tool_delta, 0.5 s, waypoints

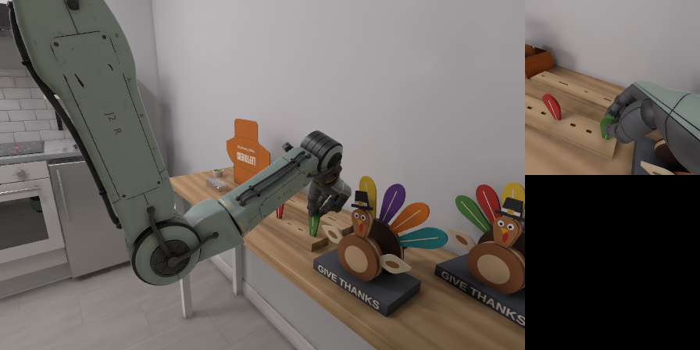R 148 321 738, -25 91 34, 80 0 60, 2, tips 20 46 148, 31 67 150, 9 66 150, -13 49 74. Base. Camera 429, 0 28 96, 100 0 0

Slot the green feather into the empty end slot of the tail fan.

R508500482500501500498t501510497i499496498m499495498r500502495 B500500500
